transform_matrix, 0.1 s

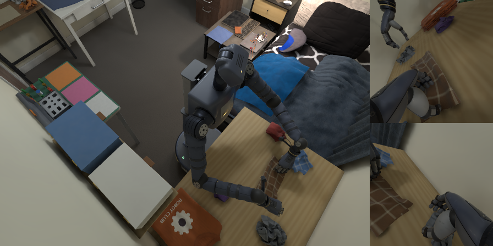R 610 -234 99, 10 3 -99, 94 34 11, 50, tips 15 14 124, 21 79 125, 4 79 125, -13 80 122, -27 82 109. L 561 43 -4, 0 -3 -100, -5 100 -3, 52, tips 15 -13 124, 21 -80 125, 4 -80 125, -12 -78 122, -27 -80 110. Base. Camera 301 -566 1310, -29 33 -90, 79 62 -3
right matrix: -0.338 0.936 0.100 0.610 0.941 0.336 0.032 -0.234 -0.003 0.105 -0.994 0.099; gripper: 0.050; thumb: 0.015 0.014 0.124; index: 0.021 0.079 0.125; middle: 0.004 0.079 0.125; ring: -0.013 0.080 0.122; little: -0.027 0.082 0.109
left matrix: -0.999 -0.054 0.000 0.561 -0.054 0.998 -0.033 0.043 0.002 -0.033 -0.999 -0.004; gripper: 0.052; thumb: 0.015 -0.013 0.124; index: 0.021 -0.080 0.125; middle: 0.004 -0.080 0.125; ring: -0.012 -0.078 0.122; little: -0.027 -0.080 0.110
base: 0.000 0.000 0.000

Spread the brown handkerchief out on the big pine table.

right matrix: -0.338 0.936 0.099 0.611 0.941 0.336 0.032 -0.234 -0.003 0.104 -0.995 0.098
left matrix: -0.999 -0.053 0.006 0.561 -0.054 0.998 -0.043 0.043 -0.004 -0.043 -0.999 -0.008; gripper: 0.034; thumb: 0.015 -0.027 0.122; index: 0.020 -0.073 0.124; middle: 0.004 -0.076 0.124; ring: -0.012 -0.075 0.122; little: -0.027 -0.077 0.109
